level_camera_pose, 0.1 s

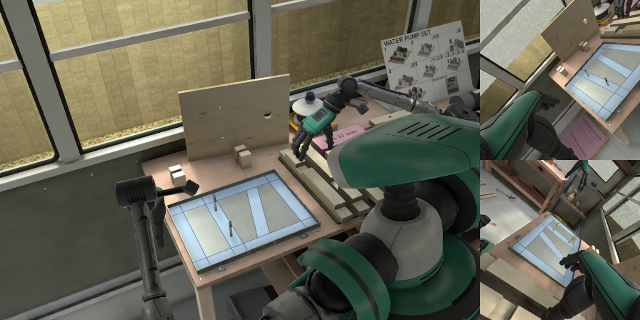R 188 802 1083, -1 100 0, -90 -1 -43, 95, tips 15 -8 124, 21 102 125, 4 102 125, -12 102 122, -28 101 104. L -227 723 718, -1 100 0, 16 0 -99, 96, tips 15 12 123, 21 -106 124, 4 -106 125, -13 -107 122, -28 -104 102. Base. Camera 950, -3 60 80, 100 6 0
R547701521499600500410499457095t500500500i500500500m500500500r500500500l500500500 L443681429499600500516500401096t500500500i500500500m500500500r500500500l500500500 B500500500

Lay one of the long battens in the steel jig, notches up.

R547712521498600500410498456074t500513500i500488500m500488500r500488500l501491504
